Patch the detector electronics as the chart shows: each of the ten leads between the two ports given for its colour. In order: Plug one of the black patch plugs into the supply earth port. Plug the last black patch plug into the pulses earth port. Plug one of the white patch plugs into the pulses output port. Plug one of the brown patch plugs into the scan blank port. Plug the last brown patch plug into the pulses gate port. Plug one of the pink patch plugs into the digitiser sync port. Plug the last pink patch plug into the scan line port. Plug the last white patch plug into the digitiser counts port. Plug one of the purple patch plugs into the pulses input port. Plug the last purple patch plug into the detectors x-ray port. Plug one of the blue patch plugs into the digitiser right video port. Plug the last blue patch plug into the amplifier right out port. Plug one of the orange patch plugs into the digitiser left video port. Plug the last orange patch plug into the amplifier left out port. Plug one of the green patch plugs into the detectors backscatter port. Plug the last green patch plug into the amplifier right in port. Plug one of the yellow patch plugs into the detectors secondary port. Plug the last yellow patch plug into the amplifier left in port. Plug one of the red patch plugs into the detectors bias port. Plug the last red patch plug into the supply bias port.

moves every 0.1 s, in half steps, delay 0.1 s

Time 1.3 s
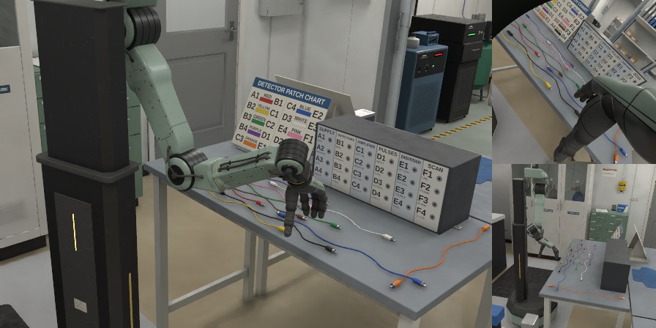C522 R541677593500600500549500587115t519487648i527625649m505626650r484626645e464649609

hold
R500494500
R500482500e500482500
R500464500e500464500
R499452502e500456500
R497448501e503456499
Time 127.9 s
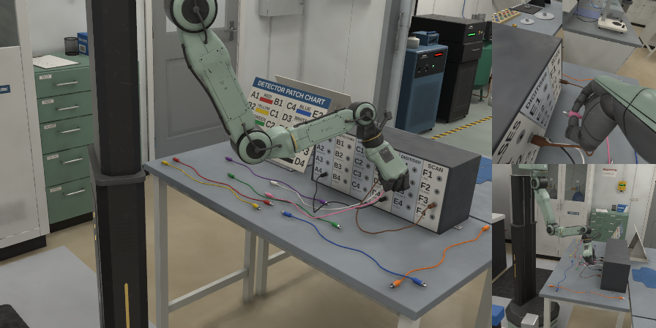C522 R619679650514589543555529422001t522541628i525567630m508554577r487551567e510632624

R534582499507498507500
R525562504504498504500
R515538505
R508518503501500499500
R504506502
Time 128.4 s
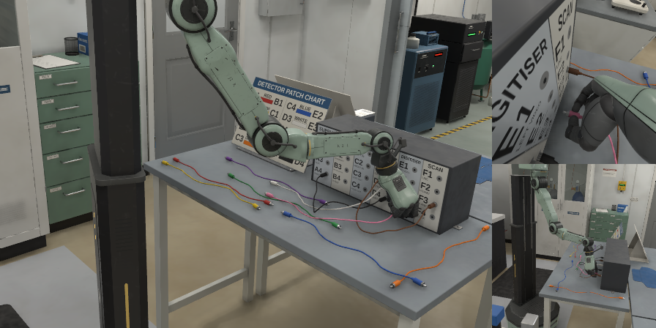C522 R626696651508588548555536424001t522541628i525567630m508554577r487551567e518627625

R501500501500500500500
R500500500
hold
hold
R500500500
R504500502499500501500t502513494i501489495r500501500
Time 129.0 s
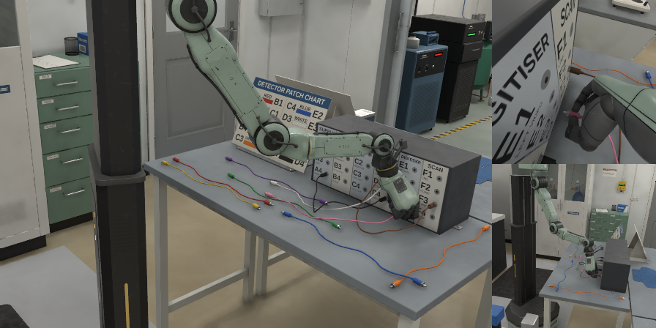C522 R627697651508587548555536425001t522541628i525567630m508554577r487551567e519627625

R507498505t503516492i502486493
R508498506499498501500
R508500506t502513494i502489495m500501499
R508500506t501508496i501493497m500501498r500501499
R507498507
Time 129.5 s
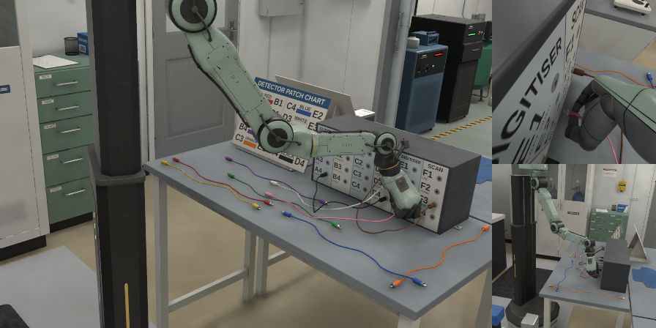C522 R629697653507588547555536425000t523541628i525567631m508554576r487552567e522624626

R505498506
R507500505m500500501
R505500503
R505498503
R504500504t502510496i502491496r500499501
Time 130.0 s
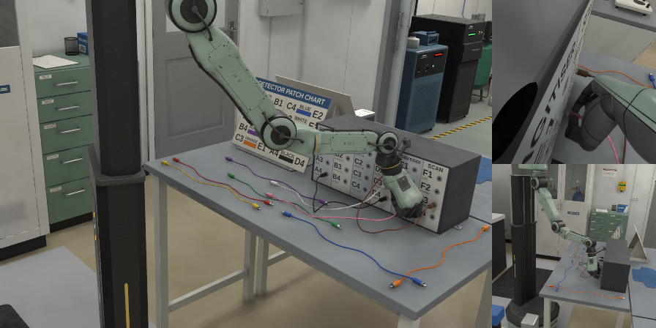C522 R630697654507588547555536425001t523541628i524567631m508554576r487552567e523623627

R504500504t502511495i502490494
R505498506t502513494i502488493
R507498507t502514493i502487492
R508498506t503516492i503486492
R509498508i503485492
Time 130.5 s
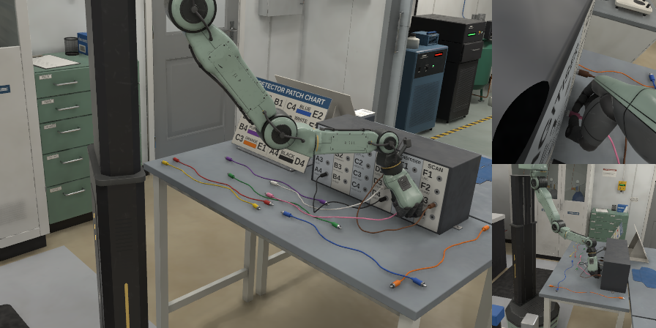C522 R630697654507588547555536425000t522541628i524567631m508555576r487551567e524623627

R509498510
R511498512
R513498512
R515498514
R515498516
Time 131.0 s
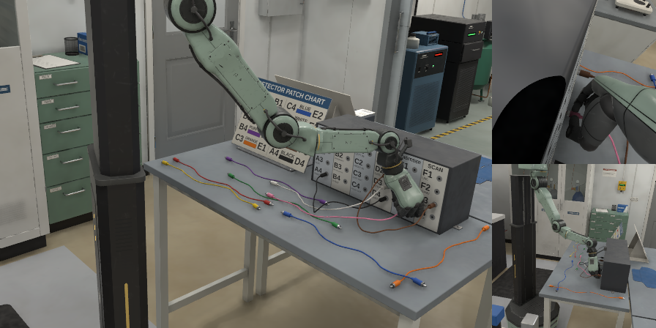C522 R631697655507588547555536425000t521541628i526567631m508555576r487551567e525622627

R513498515499500499500
hold
hold
R505498506500500500500t504512494i501488493
R500498500t501504498i500496498
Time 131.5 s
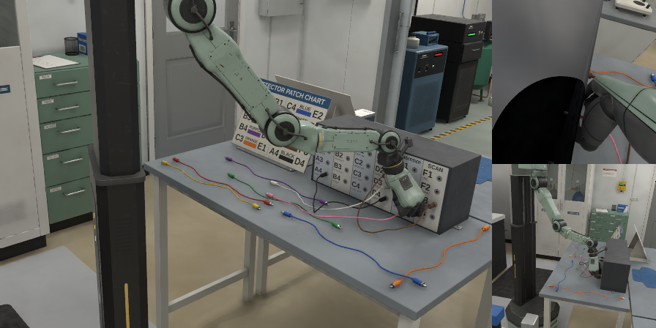C522 R632697655508588547555535424000t520542628i526567631m508555576r487551567e526621628

R495488497500502500500t500499500i501500500
R486472494i501501500
R472456487500504500500t500498500i501500499
R458444483501506501500i501499498
R449442484t500496500i499506499m500499505r500498504
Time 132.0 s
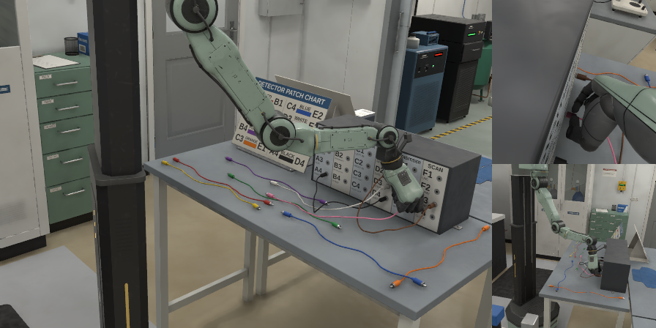C522 R629691654509588547553535423002t521541628i525568631m508555576r487551567e521625627

R443440487501504501500t501493501i498509500m500498509r500497507
R434440489501500501500t501491502i497510500m500498509r500497508
R425438497501494501500t501495501m500500507r500499507
R418438504501488501500t501499500m500500505r500500505
R407440513500478500500t501502499
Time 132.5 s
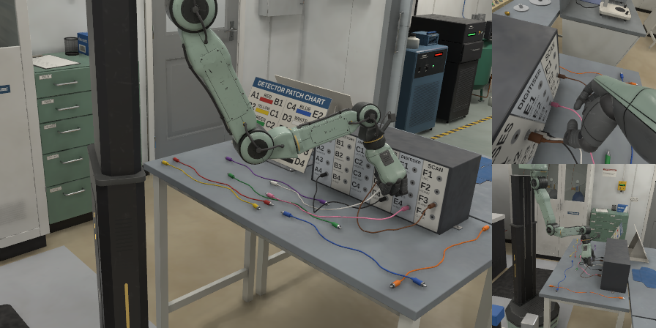C522 R612674651510587548552536423015t521532629i523579631m508552586r487548576e506634623

R401446524499468499500m500500502r500500502
R400458532497458497500
R401468540498450494500
R403482544499444493500
R405492547499442493500
